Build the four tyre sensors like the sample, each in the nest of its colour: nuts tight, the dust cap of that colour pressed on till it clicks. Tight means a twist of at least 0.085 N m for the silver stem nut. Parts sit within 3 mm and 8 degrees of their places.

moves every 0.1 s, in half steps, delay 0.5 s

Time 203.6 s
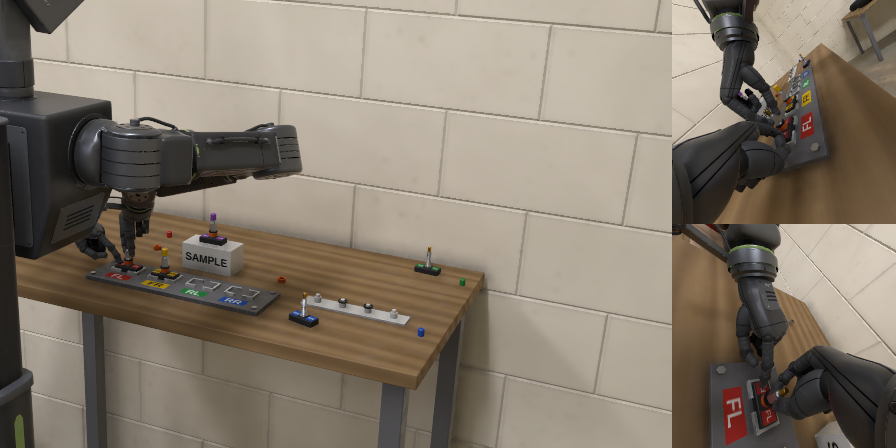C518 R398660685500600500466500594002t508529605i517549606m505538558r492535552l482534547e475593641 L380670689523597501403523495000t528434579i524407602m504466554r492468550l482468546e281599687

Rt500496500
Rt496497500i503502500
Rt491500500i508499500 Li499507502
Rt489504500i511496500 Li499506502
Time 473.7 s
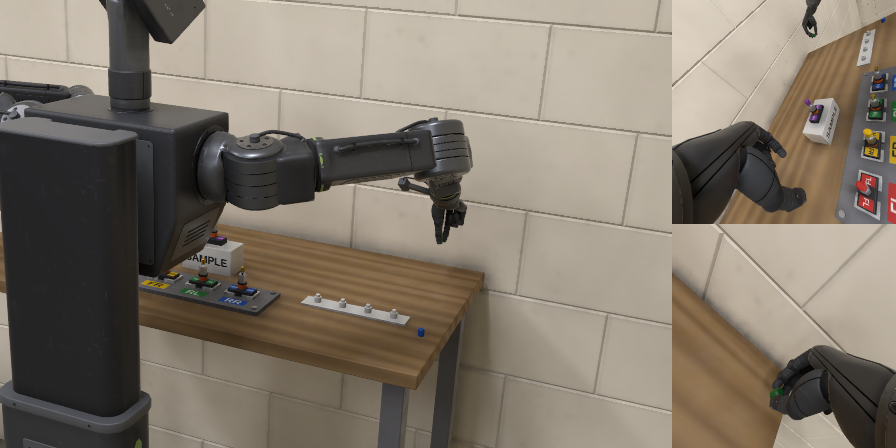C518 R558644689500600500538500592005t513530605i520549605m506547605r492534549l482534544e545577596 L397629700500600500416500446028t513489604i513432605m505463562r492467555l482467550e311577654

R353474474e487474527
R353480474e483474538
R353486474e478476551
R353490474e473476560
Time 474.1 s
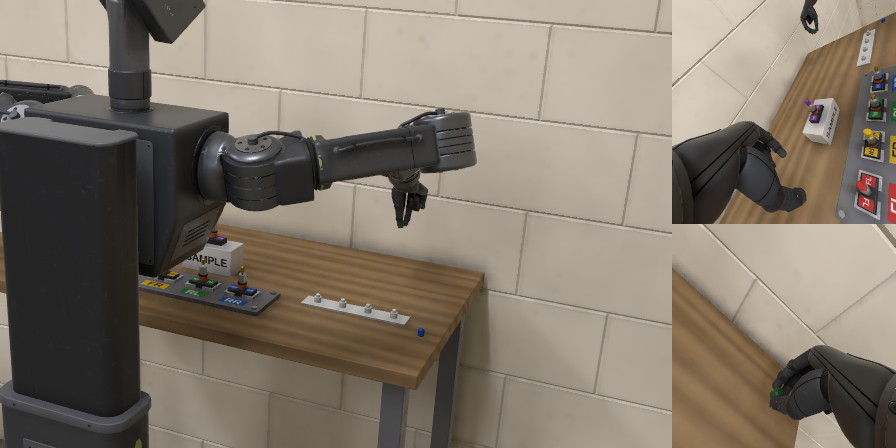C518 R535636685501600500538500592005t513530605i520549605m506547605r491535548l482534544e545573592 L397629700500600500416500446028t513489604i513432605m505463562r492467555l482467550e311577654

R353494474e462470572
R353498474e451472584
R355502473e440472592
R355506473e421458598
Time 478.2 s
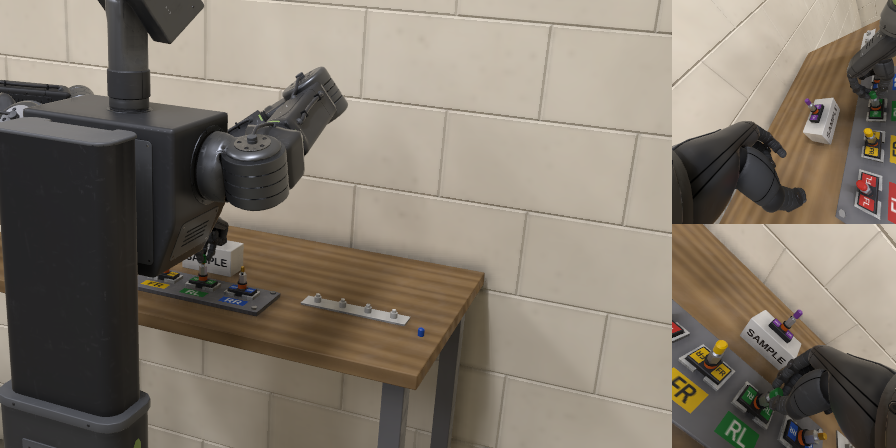C518 R440655668500600500538500592008t513529605i521550606m505548606r491535549l482534544e493568644 L397629700500600500416500446028t513489604i513432605m505463562r492467555l482467550e311577654

Rl500500501
R500498497i499500500r500500502l501498503
Rt500500499m500500499
hold
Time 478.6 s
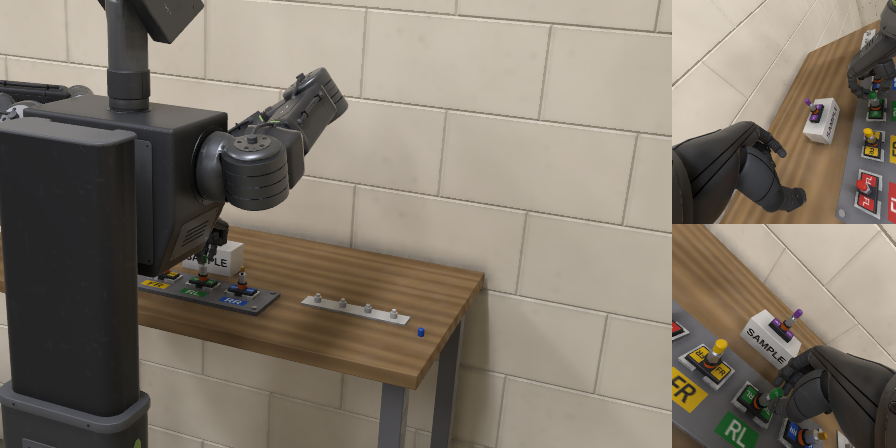C518 R440655668500600500538500592015t513526605i521555606m505552606r491535550l482534545e493568644 L397629700500600500416500446028t513489604i513432605m505463562r492467555l482467550e311577654

Rr500500502l500500501
Rl500500501
R502492499e496488498
R500484500r500499501e492478497
R501478502e493476495
R503476503e498478494
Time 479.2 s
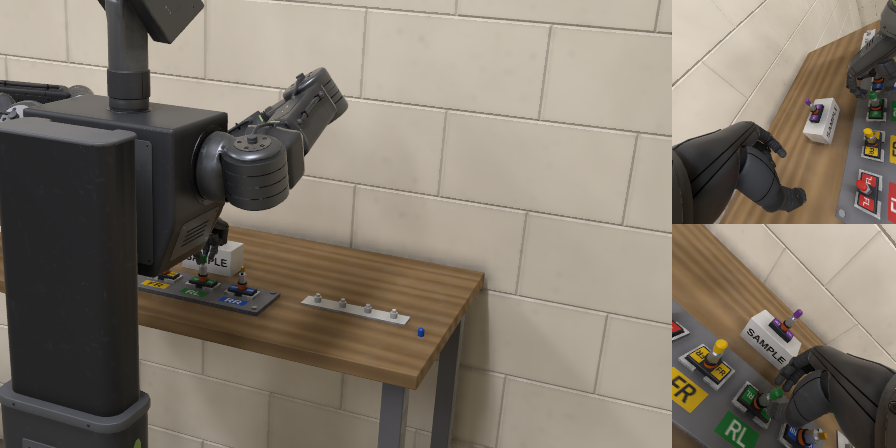C518 R440655668500600500538500592022t513522604i520556606m505557605r492535554l482532549e493568644 L397629700500600500416500446028t513489604i513432605m505463562r492467555l482467550e311577654

R506480510e502478493
R512486516e502480493
R514492519e500484494
R514498519
R510502512
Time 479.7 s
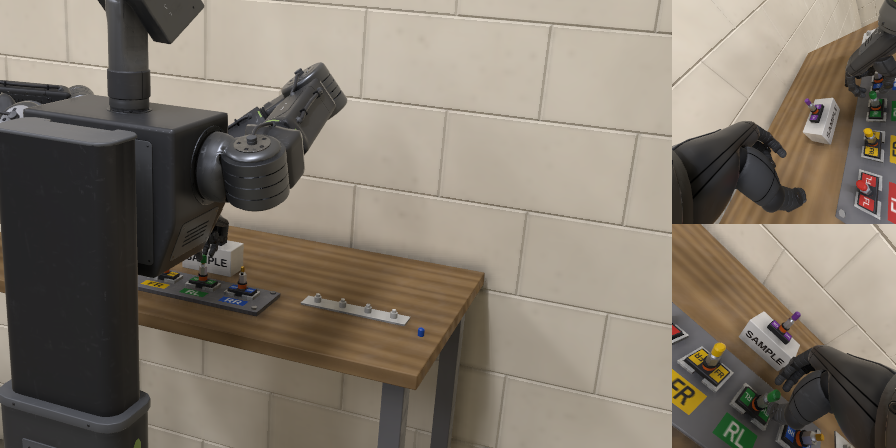C518 R440653668500600500538500592022t513522604i520556606m505557605r492534555l482532550e492565644 L397629700500600500416500446028t513489604i513432605m505463562r492467555l482467550e311577654

R505506503
R502506499
R500508497
R500508497
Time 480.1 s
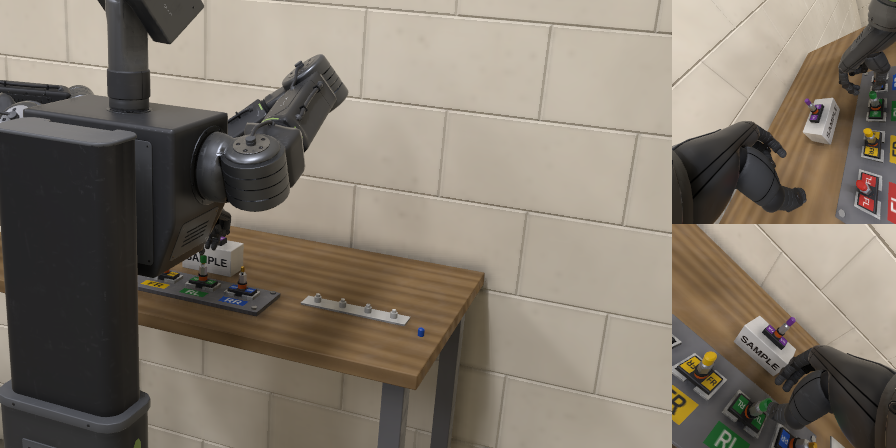C518 R441651671500600500538500592022t513522604i520556606m505557605r492534555l482532550e493562642 L397629700500600500416500446028t513489604i513432605m505463562r492467555l482467550e311577654

R502508499
R502510499
Rt500499501
R502510499
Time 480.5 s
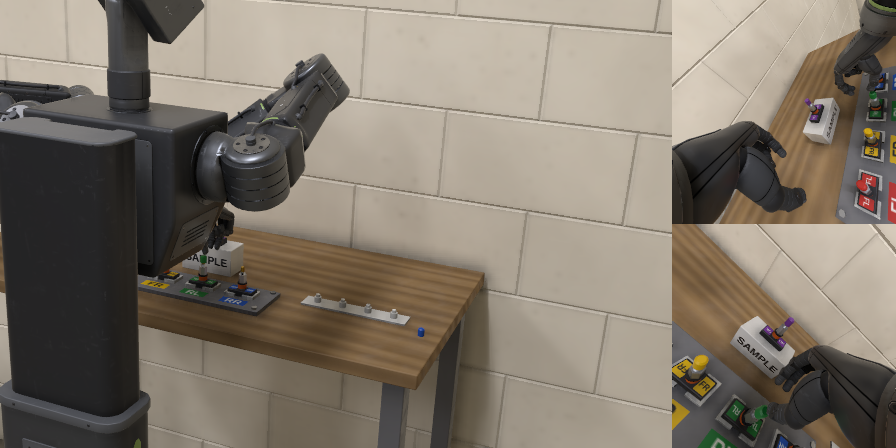C518 R442652673500600500538500592022t513522604i520556606m505557605r492534555l482532550e493562643 L397629700500600500416500446028t513489604i513432605m505463562r492467555l482467550e311577654

Rt500499501
R503510497
hold
hold
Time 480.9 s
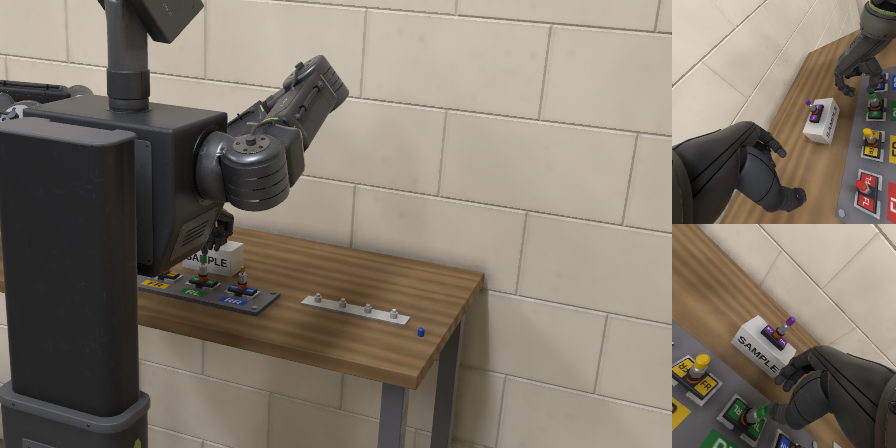C518 R442652673500600500538500592022t513523604i520556606m505557605r492534555l482532550e493563643 L397629700500600500416500446028t513489604i513432605m505463562r492467555l482467550e311577654

R503496497502498499500t501496501i500502500m500502500
R509484495502496499500
R528476486502490499500t500495501
R551470474502480499500t500498500e555464466
R585474458502468499500t500501499e603470442
R610480447500460500500e639486416
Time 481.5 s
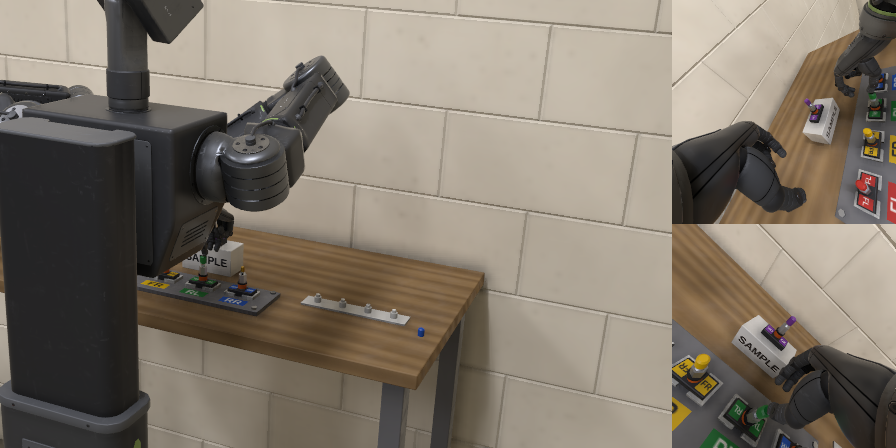C518 R442652673499600499538501593022t512523604i520556606m505557605r492534555l482532550e494563643 L397629700500600500416500446028t513489604i513432605m505463562r492467555l482467550e311577655

R626486441500454500500e664504387
R632490439498452501500e676528352
R632494436500452500500e669546322
R634496434500452500500e647558294
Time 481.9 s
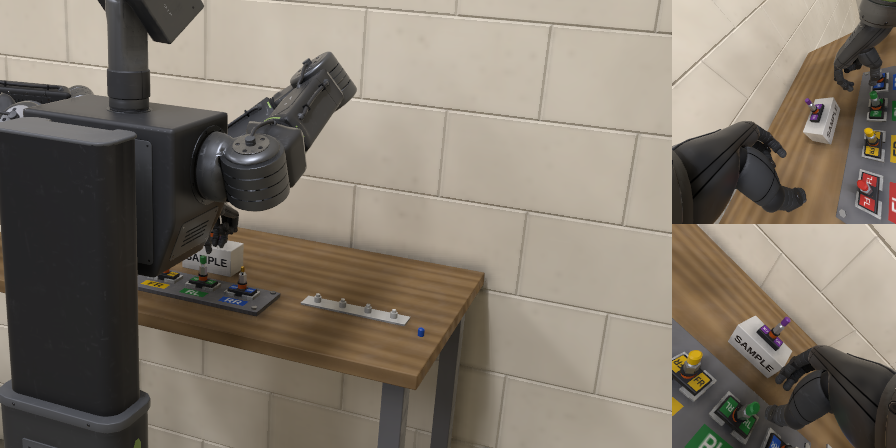C518 R446650671500600500533500594028t513518605i520558606m505558605r492534555l482532550e498560640 L397629700500600500416500446028t513489604i513432605m505463562r492467555l482467550e311577654

R634500434500452500500e617562277
R634502434500450500500e581562273
R634504437500450500500e548564284
R635506439500450500500e518572304
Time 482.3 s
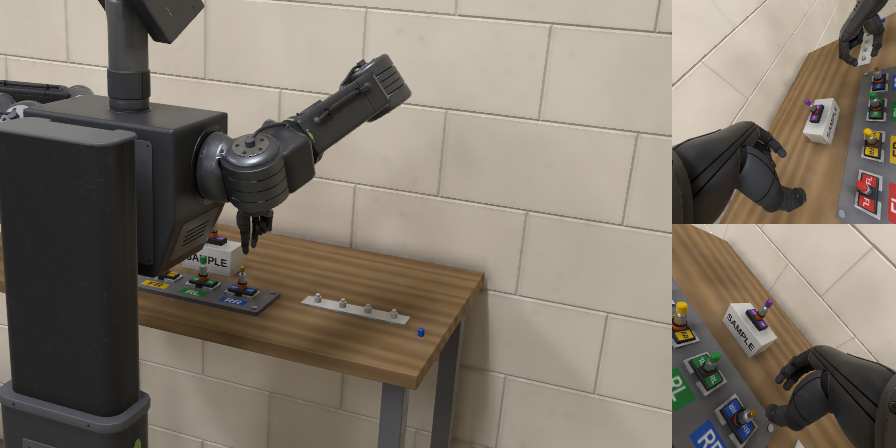C518 R468647662500600500505500600026t513520604i520558606m505559605r492534555l482532550e531561616 L397629700500600500416500446028t513489604i513432605m505463562r492467555l482467550e311577654

R632508441502452499500e500582326
R632508441501452502500e486578359
R632512439501450502500
R632514439501448502500
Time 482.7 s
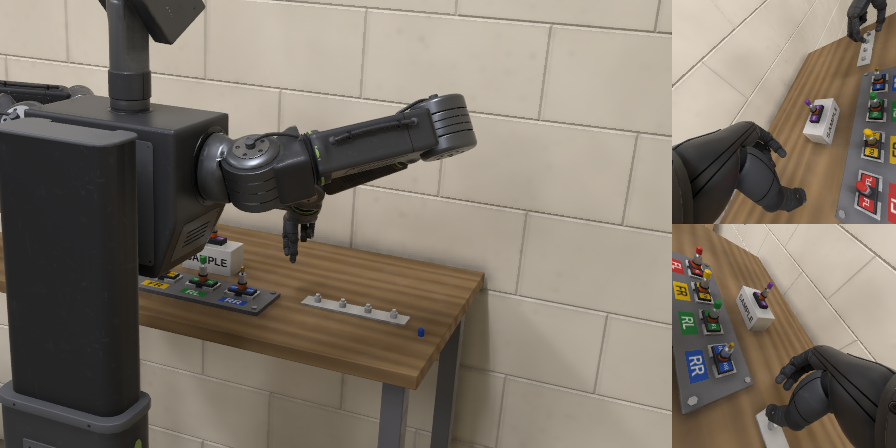C518 R488647653500600499481501598026t513520604i520558606m505559605r492534555l482532550e545569588 L397629700500600500416500446028t513489604i513432605m505463562r492467555l482467550e311577654

R632518439500448500500
R630524440500450500500
R623532444498452501500
R610538450498454501500
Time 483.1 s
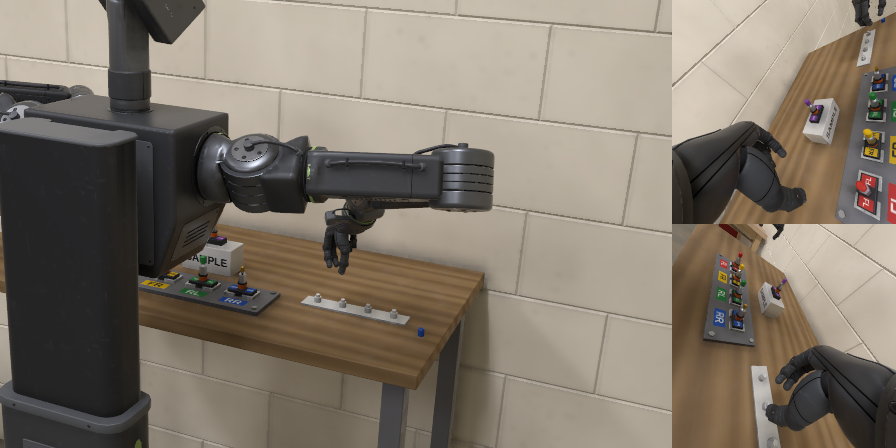C518 R513648642501600499452501588026t513520604i520558606m505559605r492534555l482532550e546584553 L397629700500600500416500446028t513489604i513432605m505463562r492467555l482467550e311577654

R581542462499464498500
R551538477499474498500e510494536
R524526488499484498500e507498526
Re504500517
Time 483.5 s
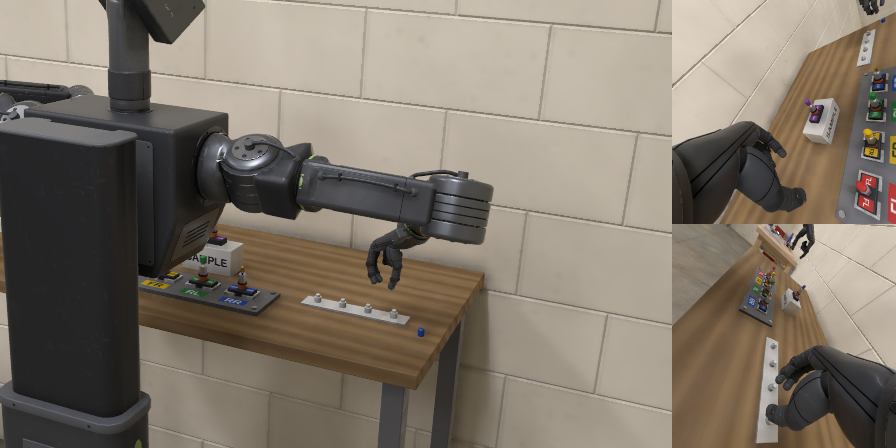C518 R535652632500600501429500571026t513520604i520558606m505559605r492534555l482532550e545587548 L397629700500600500416500446028t513489604i513432605m505463562r492467555l482467550e311577654

hold
R500500497
hold
hold
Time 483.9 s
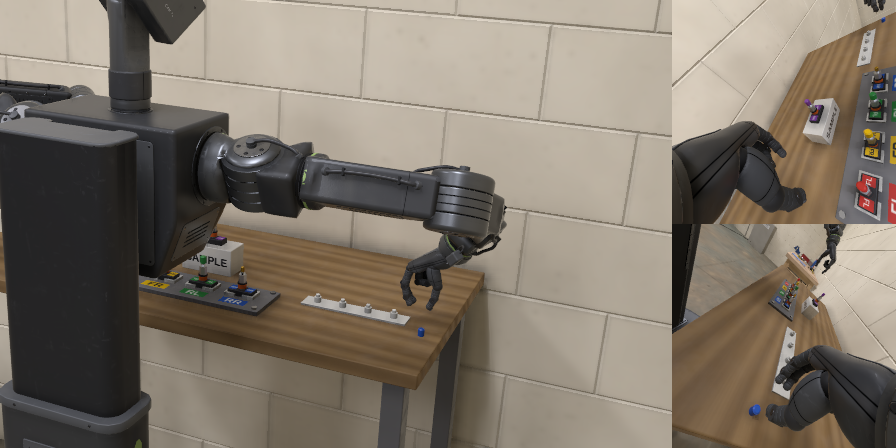C518 R548659627500600501417499555026t513520604i520558606m505559605r492534555l482532550e546586553 L397629700500600500416500446028t513489604i513432605m505463562r492467555l482467550e311578654

R497516500
R494532500
R494542500
R497544500e504508520 Le500498503
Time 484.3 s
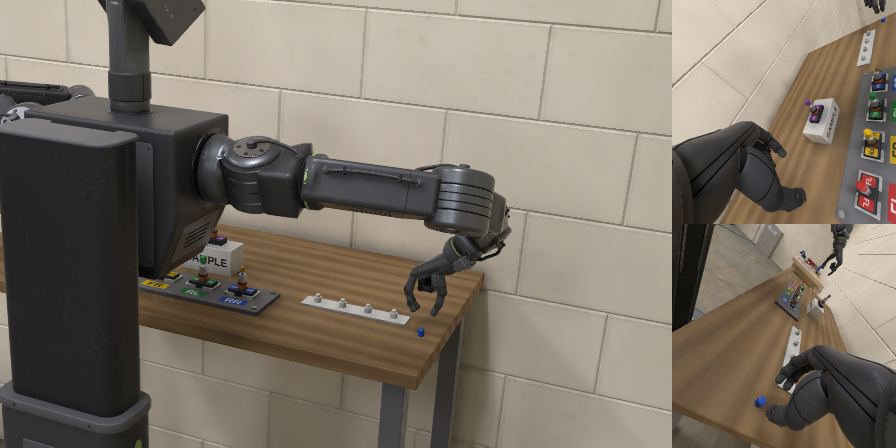C518 R549660626500600500415500553026t513520604i520558606m505559605r492534555l482532550e546586553 L397629700500600500416500446028t513489604i513432605m505463562r492467555l482467550e311578654

R499540498e504512520
R497534497e503510516
R499522498e502506511
hold
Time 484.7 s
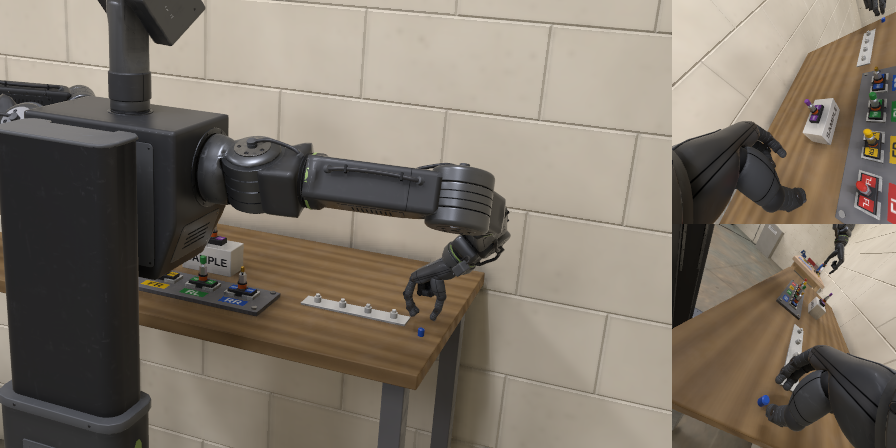C518 R548664626500600500415500553026t513520604i520558606m505559605r492534555l482532550e547586555 L397629700500600500416500446028t513489604i513432605m505463562r492467555l482467550e311578654

R499504498
Rt499502500i500496499m500498500
Rt499504500i500494499m500496500
Ri500494500m500496500
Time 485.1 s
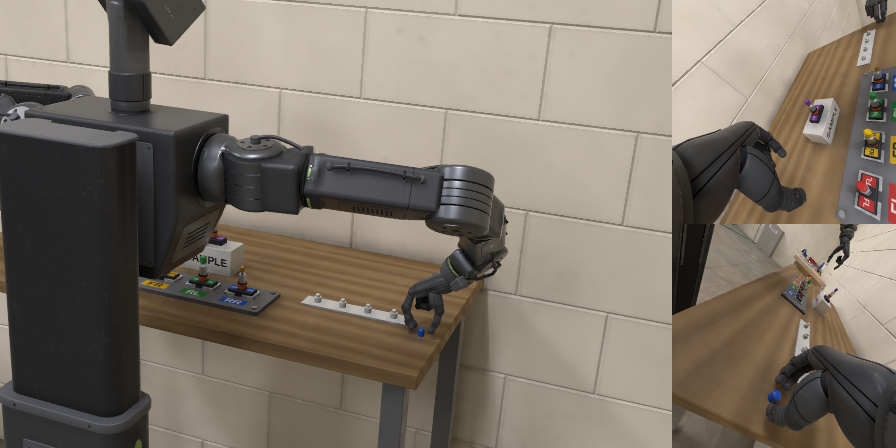C518 R548670626500600500415500553026t513520604i520558606m505559605r492534555l482532550e547587558 L397629700500600500416500446028t513489604i513432605m505463562r492467555l482467550e311578654

Rt500504500m500496500
Rt500503500i500496500m500496500
Rt500503500i500495500m500496500
Rt500503500i500495500m500496500
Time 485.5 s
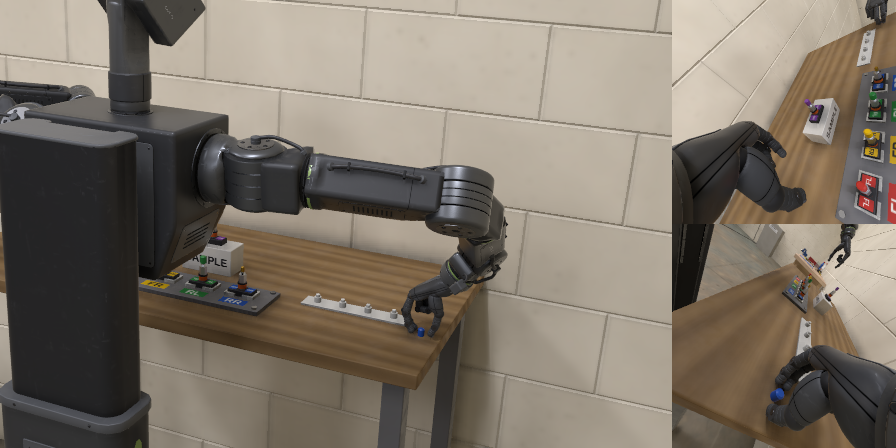C518 R548671626500600500415500553022t512522604i520555605m505557605r492534555l482532550e548588558 L397629700500600500416500446028t513489604i513432605m505463562r492467555l482467550e311578654

Rt500504500i500495500m500496500
Rt500504500i500494500m500496500
Rt500500501i500494500m500495500
Rt500502499i500498499m500499499
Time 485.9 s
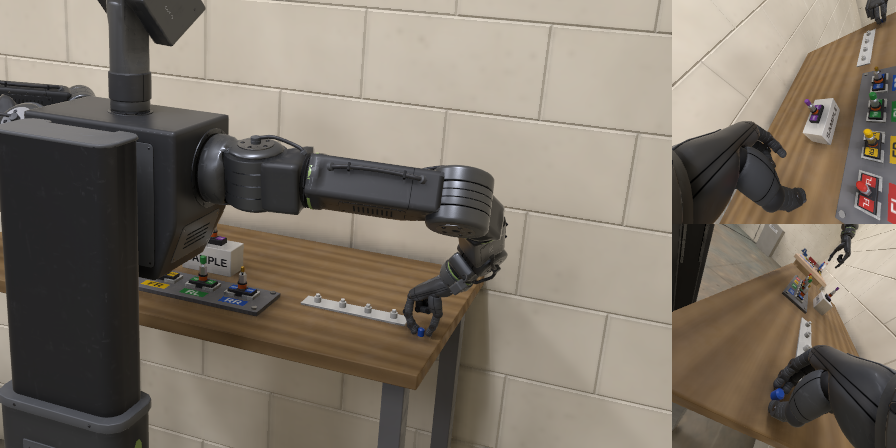C518 R548671626500600500415500553013t512526604i520550605m505552605r492534555l482532550e548588558 L397629700500600500416500446028t513489604i513432605m505463562r492467555l482467550e311578654

Rt501508497i499498498m500498498r500500498l500501499
R499496498t501510497l501500498
R499486498i499497499m500496499r500500497
R499474498l501500498
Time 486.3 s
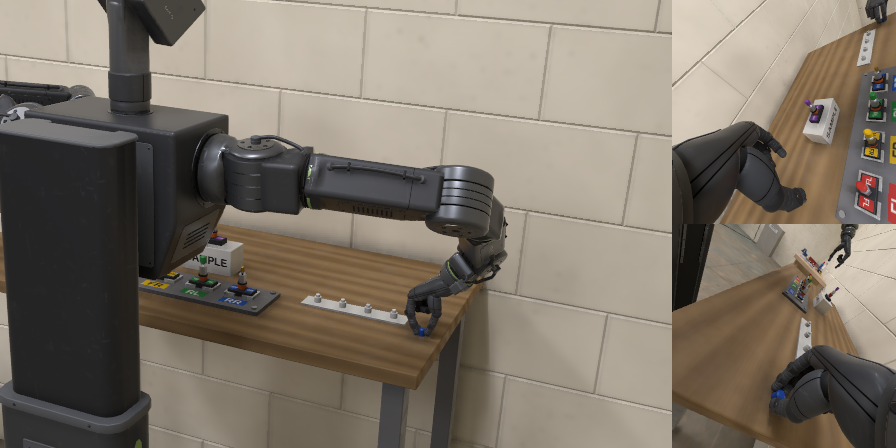C518 R548671626500600500415500553007t512527605i520545606m505548606r492534555l482532550e548588558 L397629700500600500416500446028t513489604i513432605m505463562r492467555l482467550e311578654

R497456500r500500498l500500498
R493438501i499495498m500495498r500500498
R480416507
R465398512r500500498l500501498
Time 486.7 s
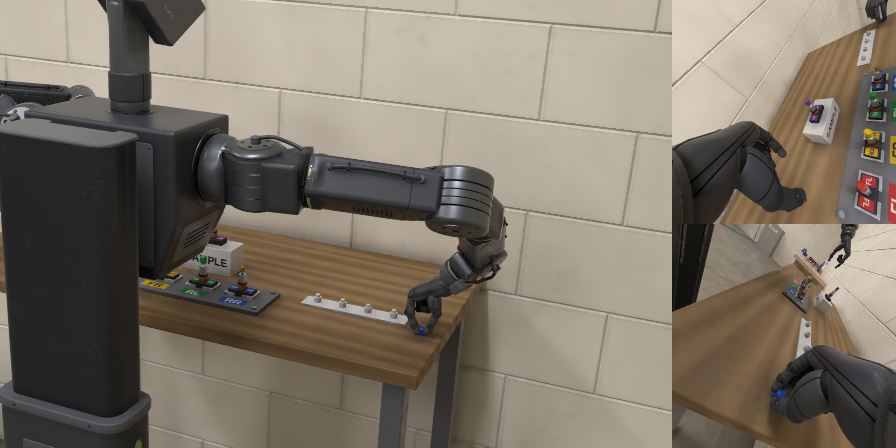C518 R548671626500600500415500553005t513529604i520545605m505549605r492534554l482533548e548588558 L397629700500600500416500446028t513489604i513432605m505463562r492467555l482467550e311578654

R443392520
R423396527
R404408536
R392420541i499497499r500501499l500501499
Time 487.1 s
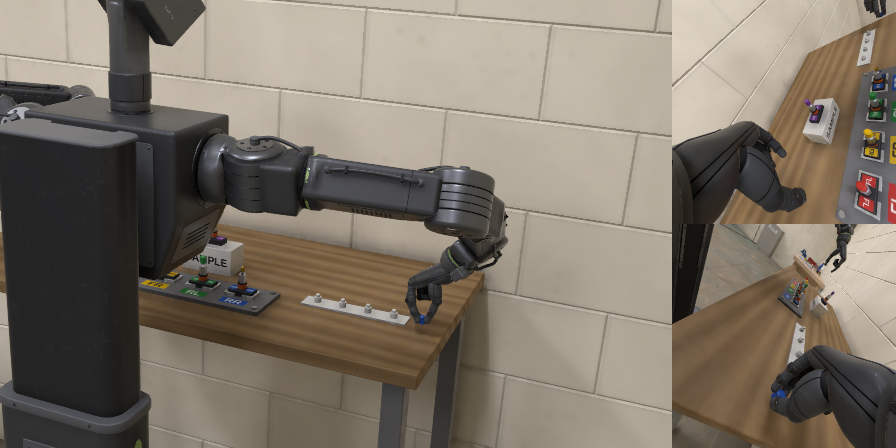C518 R547661627500600500416500553005t513529604i520544605m505548606r492534551l482533546e547587553 L397629700500600500416500446028t513489604i513432605m505463562r492467555l482467550e311578654

R382434544
R376446544
R371458546
R369468547
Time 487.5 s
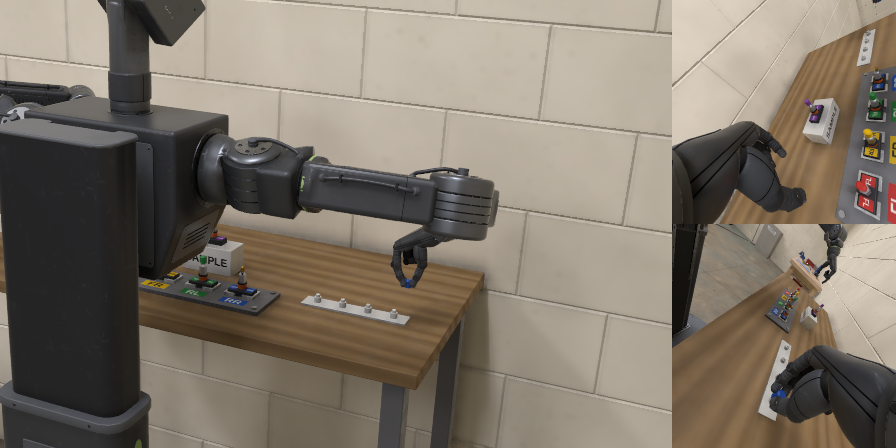C518 R538646630501600500416500554005t513529604i520544605m505548606r492534549l482534544e546587550 L397629700500600500416500446028t513489604i513432605m505463562r492467555l482467550e311578654

R368478549
R366486550
R365496548e502464612
R365504548
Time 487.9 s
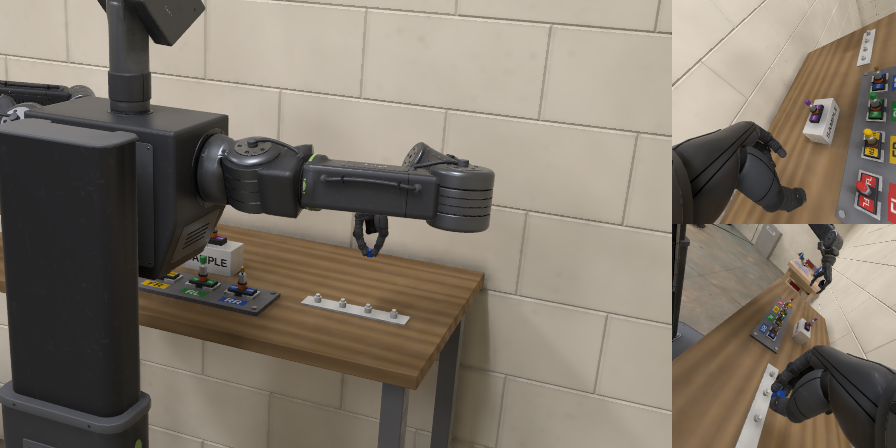C518 R517635639501600500416501553005t513529604i520545605m505548606r492534549l482534544e547583556 L397629700500600500416500446028t513489604i513432605m505463562r492467555l482467550e311578654

R365516548
R368526549
R373544546e463484641
R382558541
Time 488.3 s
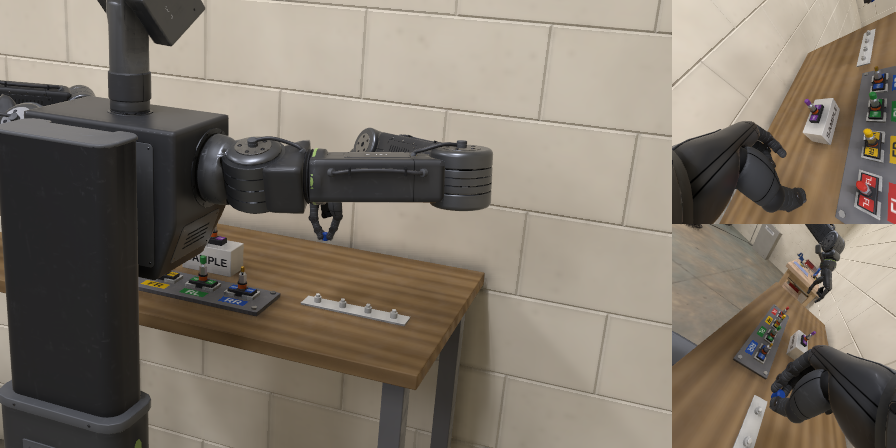C518 R495632647501600500416501554005t513529604i520545605m505548606r492534549l482534544e549579571 L397629700500600500416500446028t513489604i513432605m505463562r492467555l482467550e311578654

R407572530
R435576519
R464568510
R484554503
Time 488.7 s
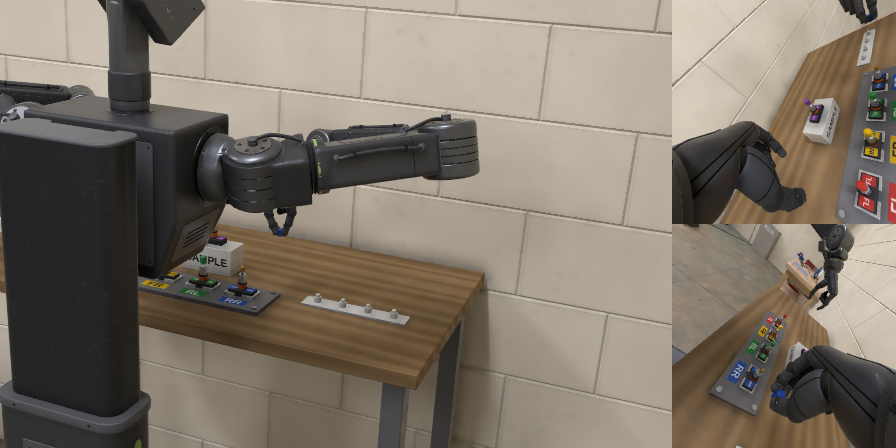C518 R474636655501600499416501554005t513529604i520545605m505548606r492534549l482534544e545574594 L397629700500600500416500446028t513489604i513432605m505463562r492467555l482467550e311578654

R496534498
hold
R500506497
hold
